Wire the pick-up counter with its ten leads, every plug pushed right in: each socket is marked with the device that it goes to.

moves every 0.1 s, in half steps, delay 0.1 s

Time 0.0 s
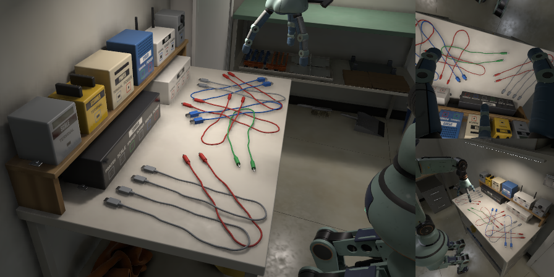C533 R545566463500600500449500414142t500418647i571541647m429541647e628493442

hold
R500496500
R500484500e500486500
R500470500e500470500
R500460500e499460498
R498452501e502460499
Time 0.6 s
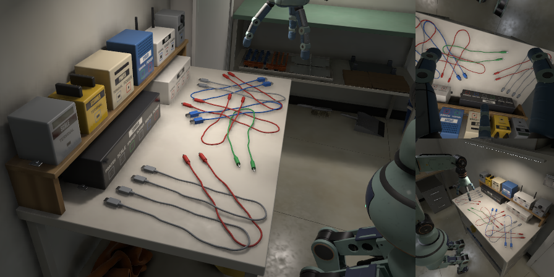C533 R545560463500600500449500414142t500418647i571541647m429541647e628488441

R498448501e502460499
R500454500e500460500
R500458500e500458500
R498456501e500456500
R498460501e500456500
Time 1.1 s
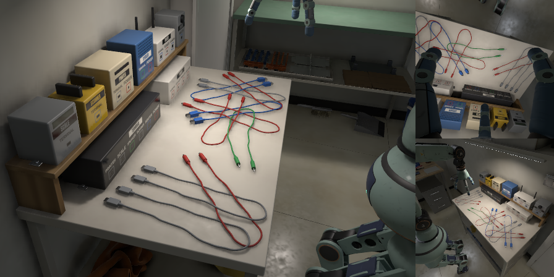C533 R544547463500600500449500414142t500418647i571541647m429541647e628476441

R500458500501500502500e502454499
R500458500e502454499
R500460500e497454499
R500462500e496454499
R500472500499500498500e496454499
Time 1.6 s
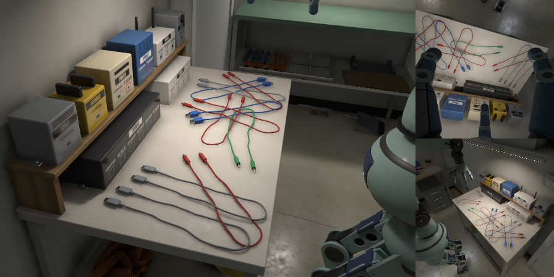C533 R544535463499600500449500414142t500418647i571541647m429541647e628464441

R500488500e494466500
R502498499
hold
hold
hold
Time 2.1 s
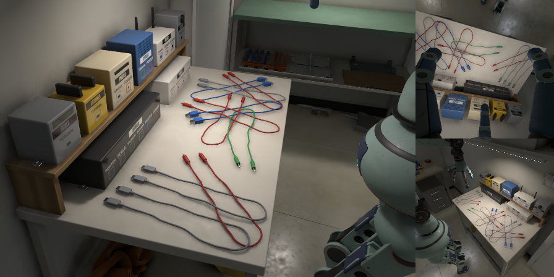C533 R545534462500600500449500414142t500418647i571541647m429541647e628459441

hold
B500501501
B499505504
B497511509
B495517515
